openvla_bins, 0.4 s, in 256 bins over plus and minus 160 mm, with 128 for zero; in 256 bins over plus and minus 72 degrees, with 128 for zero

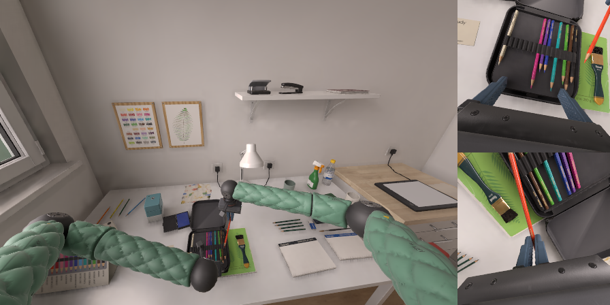R 10 349 861, 2 85 52, -98 -9 18, 7. L -90 488 685, -6 51 86, 99 -5 10, 104. Base. Camera 788, 0 -90 -43

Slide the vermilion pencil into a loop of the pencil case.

45 115 149 129 110 119 0 128 128 128 128 128 128 240 128 128 128
